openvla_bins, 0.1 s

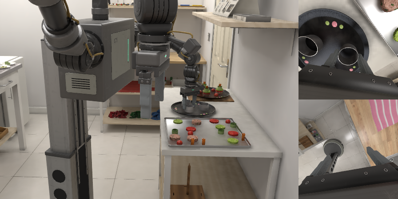R 9 9 693, -2 95 30, -25 29 -92, 110. L 234 40 1847, -2 95 31, -86 14 -50, 57. Base. Camera 1521, 2 -95 -30

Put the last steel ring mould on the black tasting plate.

128 128 128 128 128 128 255 128 129 129 128 128 128 167 128 128 128
